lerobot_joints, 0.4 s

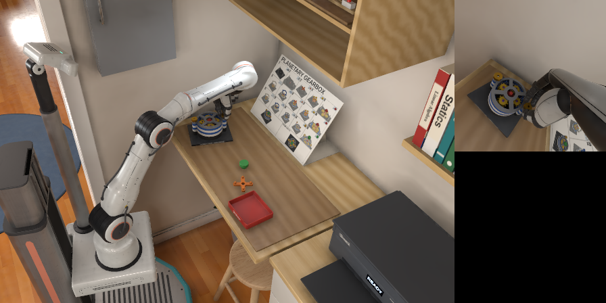R joints -30 31 60 7 94 -105, 559 439 110, 1 0 -100, -22 98 0, 15, tips 21 48 176, 34 83 178, 8 84 177, -14 61 79, -31 59 72. Torso joints 269. Base. Camera 215 -1037 1245, 18 73 -67, 97 -23 1
{"j1.pos": -29.9, "j2.pos": 31.1, "j3.pos": 59.8, "j4.pos": 7.4, "j5.pos": 93.7, "j6.pos": -105.2, "grip.pos": 11, "thumb_x.pos": 20.9, "thumb_y.pos": 47.8, "thumb_z.pos": 176.4, "index_x.pos": 33.7, "index_y.pos": 83.3, "index_z.pos": 178.0, "middle_x.pos": 8.1, "middle_y.pos": 84.1, "middle_z.pos": 177.0, "ring_x.pos": -14.1, "ring_y.pos": 61.1, "ring_z.pos": 79.2, "little_x.pos": -30.9, "little_y.pos": 59.0, "little_z.pos": 72.2, "t1.pos": 268.9, "forward.pos": 0.0, "left.pos": 0.0, "turn_left.pos": 0.0}

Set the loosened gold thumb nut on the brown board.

{"j1.pos": -29.7, "j2.pos": 32.7, "j3.pos": 57.1, "j4.pos": 6.4, "j5.pos": 97.2, "j6.pos": -107.2, "grip.pos": 0, "thumb_x.pos": 21.3, "thumb_y.pos": 63.3, "thumb_z.pos": 171.7, "index_x.pos": 32.1, "index_y.pos": 75.1, "index_z.pos": 175.3, "middle_x.pos": 8.0, "middle_y.pos": 78.4, "middle_z.pos": 174.7, "ring_x.pos": -14.5, "ring_y.pos": 60.8, "ring_z.pos": 79.4, "little_x.pos": -30.2, "little_y.pos": 58.6, "little_z.pos": 72.9, "t1.pos": 268.8, "forward.pos": 0.0, "left.pos": 0.1, "turn_left.pos": 0.0}
